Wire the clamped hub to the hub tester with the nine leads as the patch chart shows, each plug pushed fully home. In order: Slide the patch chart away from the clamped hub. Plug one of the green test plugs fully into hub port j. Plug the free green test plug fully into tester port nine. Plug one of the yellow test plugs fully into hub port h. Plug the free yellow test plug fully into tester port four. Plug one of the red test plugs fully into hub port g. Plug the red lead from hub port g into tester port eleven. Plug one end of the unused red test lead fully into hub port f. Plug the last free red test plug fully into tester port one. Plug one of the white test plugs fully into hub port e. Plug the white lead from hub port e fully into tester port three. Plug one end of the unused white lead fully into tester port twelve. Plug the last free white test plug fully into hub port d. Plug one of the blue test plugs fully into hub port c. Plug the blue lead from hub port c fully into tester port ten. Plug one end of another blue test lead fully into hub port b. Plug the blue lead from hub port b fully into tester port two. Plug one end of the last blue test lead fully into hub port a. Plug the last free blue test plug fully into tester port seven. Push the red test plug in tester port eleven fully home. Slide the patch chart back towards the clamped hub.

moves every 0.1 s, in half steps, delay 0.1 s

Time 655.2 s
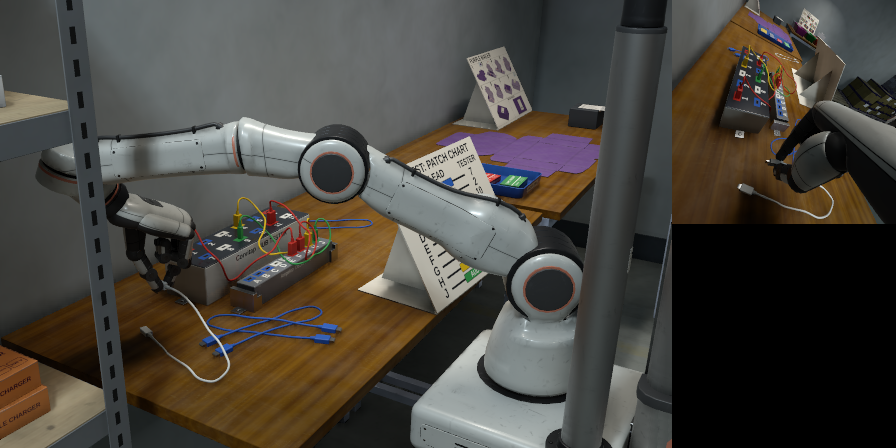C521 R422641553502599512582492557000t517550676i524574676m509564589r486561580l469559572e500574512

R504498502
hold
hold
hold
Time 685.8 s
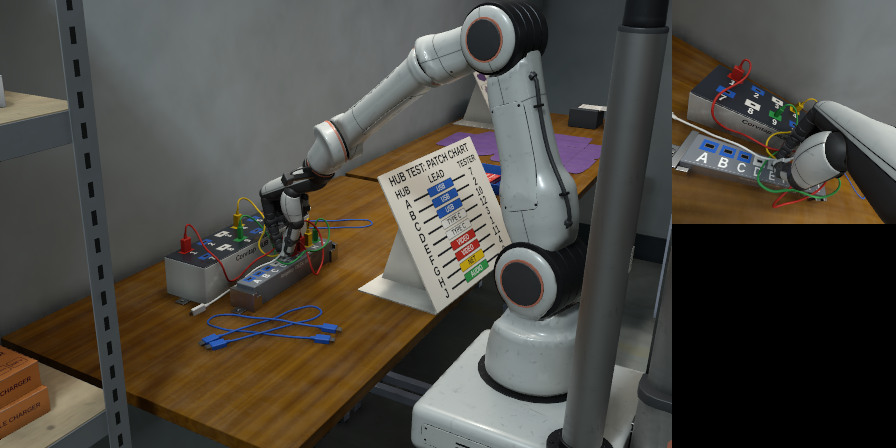C521 R472649611498600506431494572000t519552676i523576678m510564589r486561580l468560572e560531524

R501506494510502493500
R500506493512500492500
R498508494513500491500
R498508494513500491500
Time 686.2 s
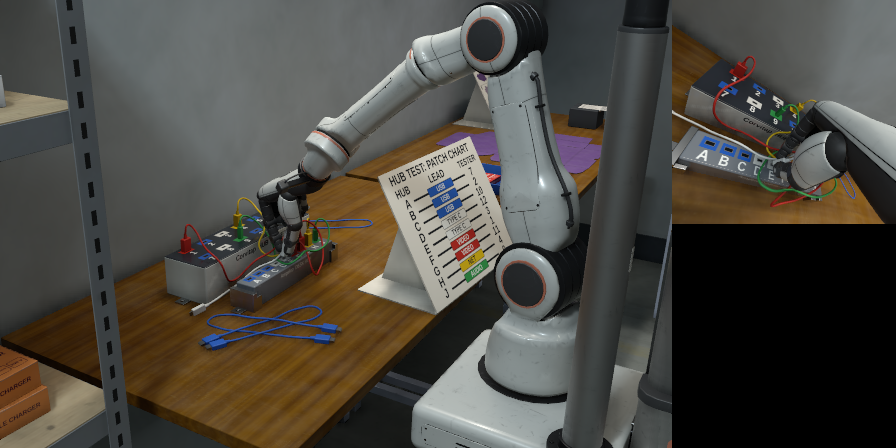C521 R471649610503599514431492572000t519553676i523577678m510564589r486561580l468560572e559531522

R500508493513500491500
R498510489517500489500
R496510491515500490500
hold
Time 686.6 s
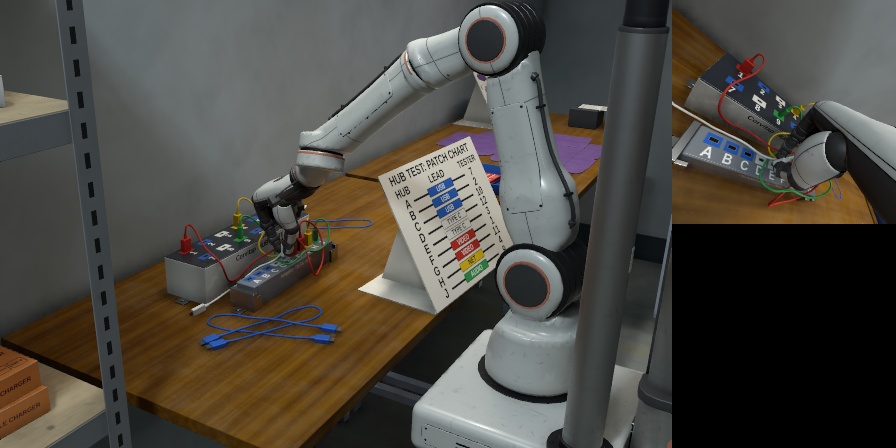C521 R471649609510596525430489571000t518553676i523577678m510564589r486561580l468560572e558531520

R503508501502500499500
hold
hold
R503504501
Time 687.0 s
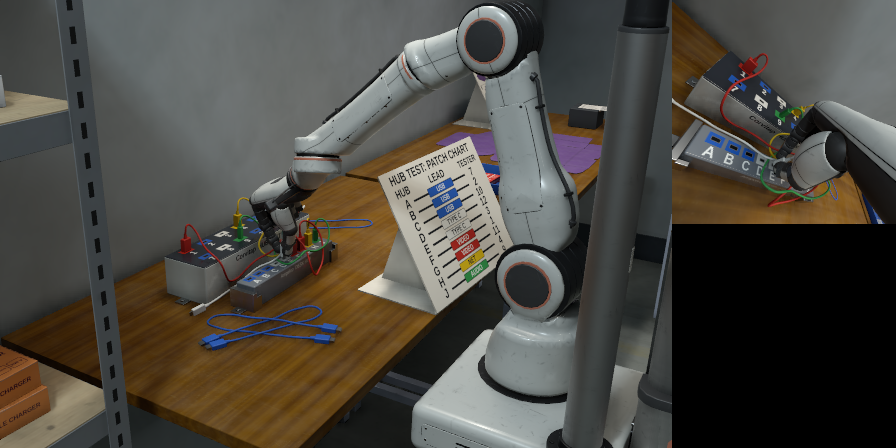C521 R471649609510596525430489571000t518553676i523577678m510564589r486561580l468560572e558531520

R504500499
hold
hold
R504502499
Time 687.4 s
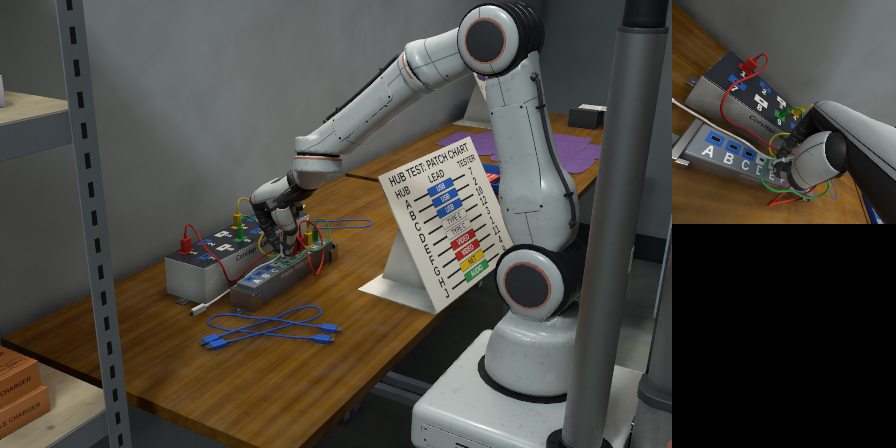C521 R471649609510596525430489571000t519553676i523577678m510564589r486561580l468560572e558531520

hold
R503506501
R503508501
hold
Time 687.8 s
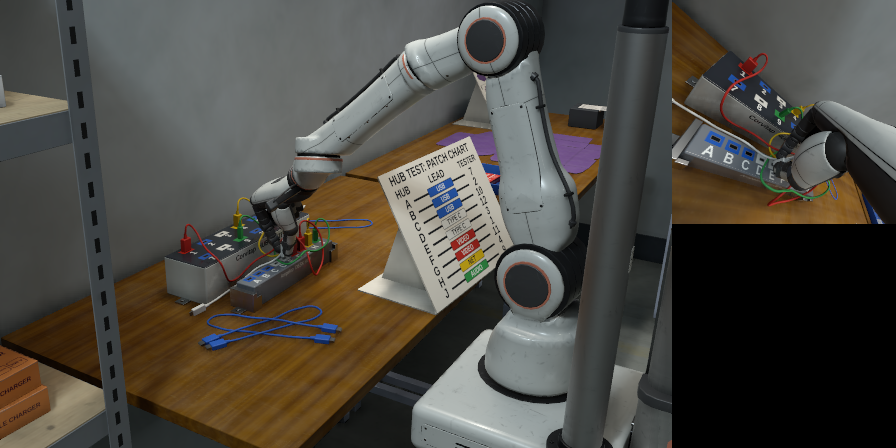C521 R471649609510596525430489571000t519553676i523577678m510564589r486561580l468560572e558531520

hold
R503510498t504519494i503482493
R503512498t506528489i505473488m500500501
R505514497501500502500t506531488i506470486
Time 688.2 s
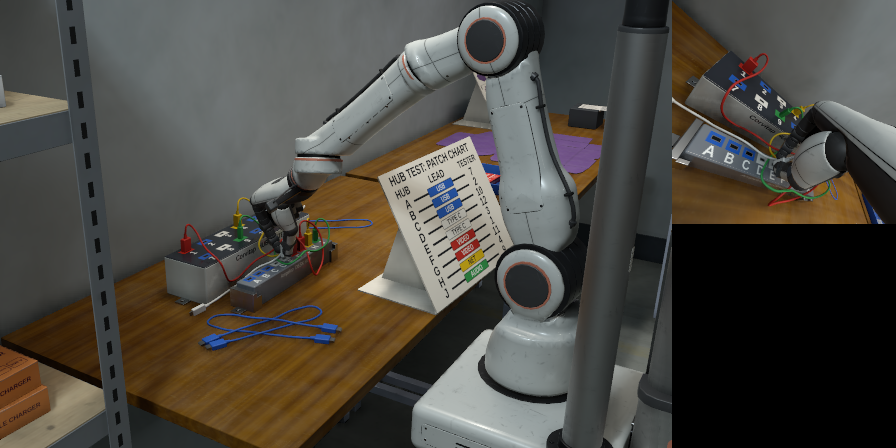C521 R471649609510596526430489570000t518553676i523577678m510564589r486561580l468560572e558531520

R505514497l501500500
R505514497t506531488m500500499
R504516499502500499500
hold
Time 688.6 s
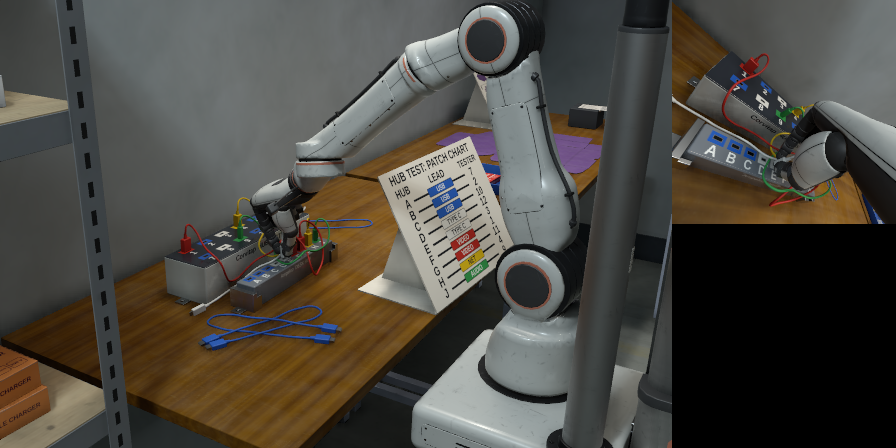C521 R471650609509596527430487570000t517554676i523577678m510564589r486561580l469560572e558531520

hold
hold
R507518500t508535485i507465483
R509520499t508536484i507464482
R509522499498500501500
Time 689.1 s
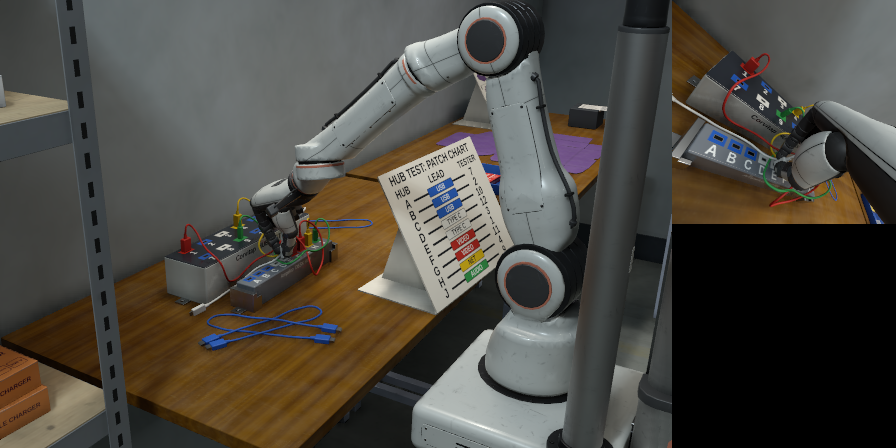C521 R471650609509596527430487570000t517554676i523577678m510564589r486561580l469560572e558531520

R508520497
R506522498500500500500
R506524498
hold
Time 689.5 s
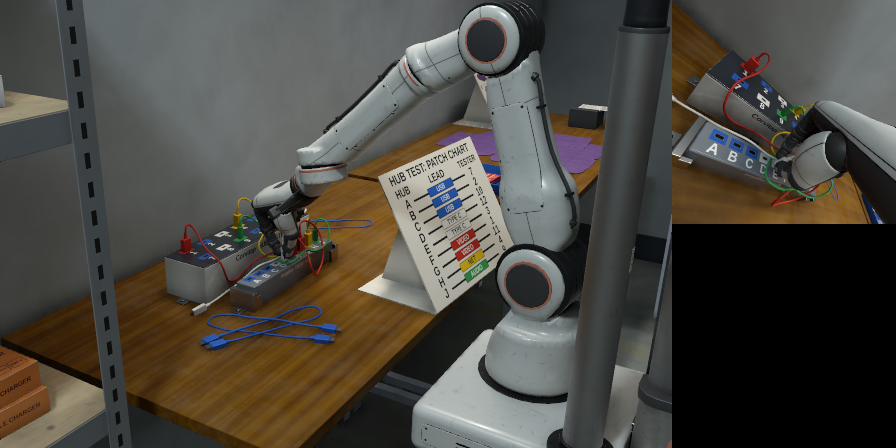C521 R471651608508596528430485570000t517555675i524577678m510564589r486561580l469560572e558531520

R506524498
hold
hold
hold
